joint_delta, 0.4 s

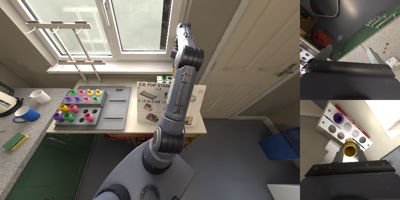R joints 46 29 -8 45 -9 90 -53, 366 -658 250, 0 0 -100, 0 100 0, 37. L joints 28 1 2 81 -18 89 -28, 344 466 321, 0 0 -100, 0 100 0, 110. Torso joints 582. Base. Head -45 53. Camera 29 -50 688, 43 -43 -80, -70 -71 0

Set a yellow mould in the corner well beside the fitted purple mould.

R498503500496499502503490 L499505501497499500502500 B429435503 E500500
